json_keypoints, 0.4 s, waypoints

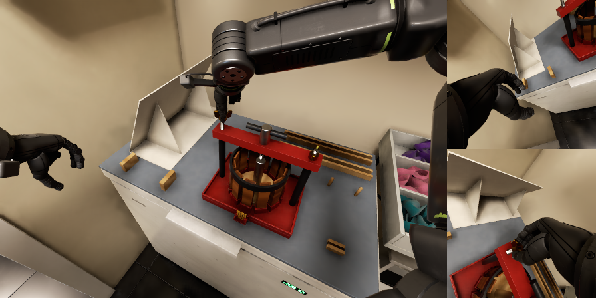R 534 -146 268, -1 0 -100, 97 -25 -1, 14, tips 12 25 104, 20 51 105, 5 51 105, -9 36 47, -18 35 43. L 455 189 253, 1 0 -100, -91 42 -1, 39, tips 13 -13 105, 20 -64 105, 5 -65 105, -9 -34 55, -18 -33 50. Base. Head -17 44. Camera 132 -24 557, 69 -21 -70, -30 -96 0
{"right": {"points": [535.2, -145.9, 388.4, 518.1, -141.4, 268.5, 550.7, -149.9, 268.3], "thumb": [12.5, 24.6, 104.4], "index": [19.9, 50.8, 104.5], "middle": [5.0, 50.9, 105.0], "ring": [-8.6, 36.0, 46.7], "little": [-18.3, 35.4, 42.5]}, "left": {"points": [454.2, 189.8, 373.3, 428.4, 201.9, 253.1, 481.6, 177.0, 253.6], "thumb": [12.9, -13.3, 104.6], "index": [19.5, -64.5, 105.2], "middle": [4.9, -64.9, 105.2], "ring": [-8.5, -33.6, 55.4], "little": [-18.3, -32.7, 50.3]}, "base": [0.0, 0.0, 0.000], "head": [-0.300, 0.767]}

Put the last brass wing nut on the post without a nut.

{"right": {"points": [534.2, -137.9, 382.5, 523.7, -142.4, 262.6, 543.1, -147.4, 262.8], "thumb": [12.7, 35.4, 101.2], "index": [19.5, 48.5, 103.8], "middle": [5.3, 43.3, 101.5], "ring": [-9.0, 35.5, 47.2], "little": [-18.0, 35.4, 42.5]}, "left": {"points": [454.4, 189.8, 373.3, 428.4, 202.0, 253.1, 481.9, 177.0, 253.5], "thumb": [13.0, -12.5, 104.6], "index": [19.5, -64.6, 105.2], "middle": [4.9, -65.4, 105.1], "ring": [-8.6, -33.7, 55.6], "little": [-18.1, -32.7, 50.4]}}
